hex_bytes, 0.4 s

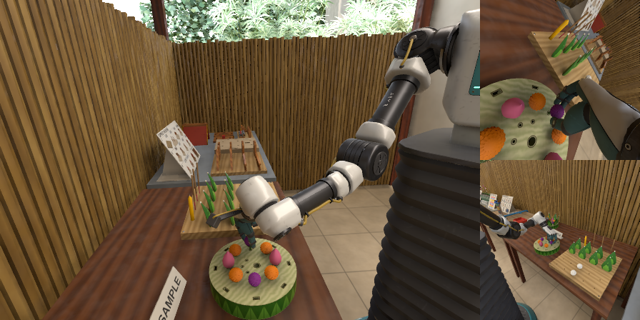R 7 437 557, 19 98 7, -38 0 93, 23, tips 15 27 125, 24 65 125, 6 65 125, -10 43 56, -22 42 51. Base. Camera 493, -1 33 94, 100 4 0

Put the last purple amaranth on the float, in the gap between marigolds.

81380086A800800800EAB800800800800800800800800800800800800800800800800800800
